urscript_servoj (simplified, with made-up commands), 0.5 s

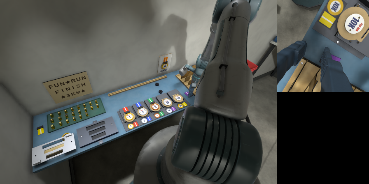R joints 64 65 91 2 30 26, 276 -495 21, -3 10 -99, 100 -3 -3, 38. Torso joints 211. Base. Camera 34 182 733, 51 -46 -73, -67 -74 0
servoj([1.1179, 1.1290, 1.5808, 0.0365, 0.5322, 0.4480])
rq_move(147)
set_torso([0.211])
set_base([0.000, 0.000, 0.0000])

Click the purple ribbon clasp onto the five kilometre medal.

servoj([1.0626, 1.1645, 1.5006, 0.0471, 0.5802, 0.4945])
